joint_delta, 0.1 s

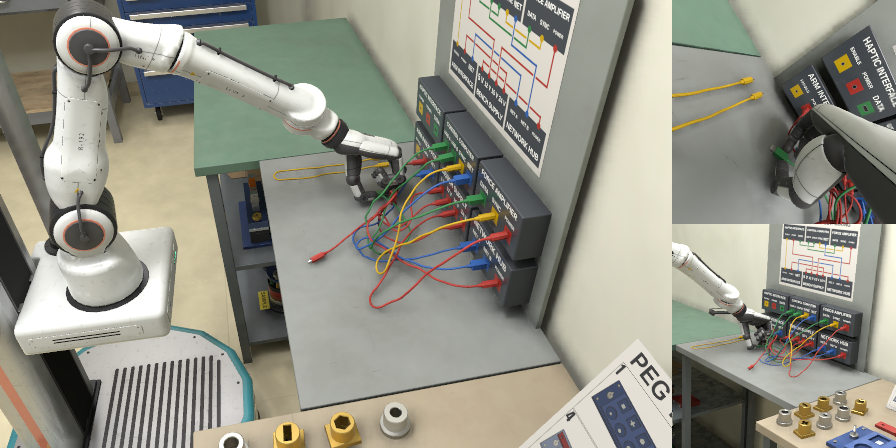R joints -12 11 115 -51 17 27, 679 86 4, 17 -27 -95, 95 29 9, 5, tips 25 47 154, 25 86 156, 9 62 104, -14 57 93, -30 55 84. Torso joints 320. Base. Camera 428 -953 775, 11 78 -62, 99 -16 -3

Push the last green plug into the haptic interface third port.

R493500500490505510499t500500501i500500501m500500501r500500501l500500501 B500500500
